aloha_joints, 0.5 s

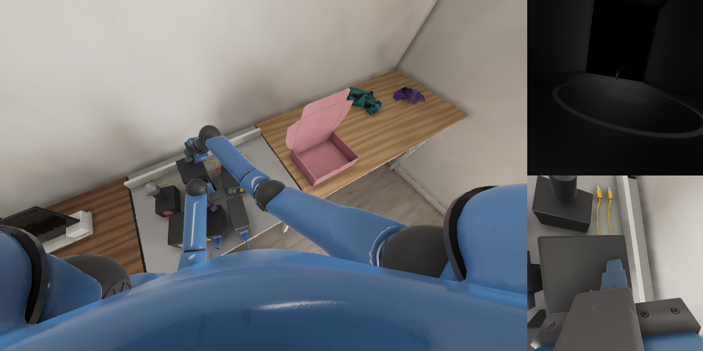R joints -38 43 54 27 -67 -90, 574 292 209, 13 64 -76, 80 39 46, 0. L joints 1 -6 105 -7 -80 23, 466 250 55, 32 13 -94, 41 -91 1, 24. Torso joints 732. Base. Camera 93 -8 860, 49 -4 -87, -8 -100 0
[0.018, -0.109, 1.835, -0.130, -1.400, 0.403, 0.25, -0.666, 0.754, 0.938, 0.477, -1.164, -1.562, 0.00, 0.732, 0.000, 0.000, 0.000]

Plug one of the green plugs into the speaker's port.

[0.014, -0.119, 1.879, -0.129, -1.437, 0.403, 0.25, -0.667, 0.759, 0.923, 0.476, -1.163, -1.564, 0.00, 0.731, 0.000, 0.000, 0.000]
